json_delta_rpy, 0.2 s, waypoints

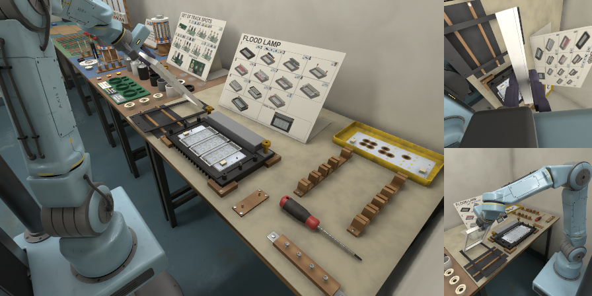R 416 328 238, 63 -1 -77, 77 -1 63, 17. Base. Camera 99 -479 499, 48 63 -61, 78 -63 -3

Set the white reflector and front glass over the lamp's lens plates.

{"arm": {"position": {"x": 4.6, "y": -42.2, "z": 70.0}, "rotation": {"roll": 0.3, "pitch": -1.0, "yaw": -13.9}, "grip": 0.00}, "base": {"forward": 0.0, "left": 0.6, "turn_left": 0.0}}
